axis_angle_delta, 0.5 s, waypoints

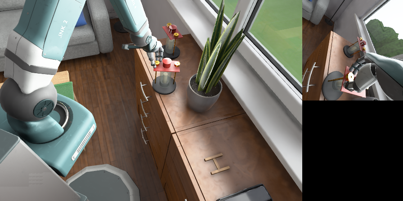R 577 -140 162, -2 -21 -98, 100 -1 -2, 34, tips 15 22 125, 21 71 125, 4 71 125. Base. Camera -91 -354 810, 56 19 -80, 37 -93 3

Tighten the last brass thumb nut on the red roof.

position: 0.0 0.0 0.0; gripper: 1.8; thumb: 0.0 0.5 -0.1; index: 0.0 -1.0 0.0; middle: 0.0 -0.9 0.0
base: 0.0 0.0 0.0
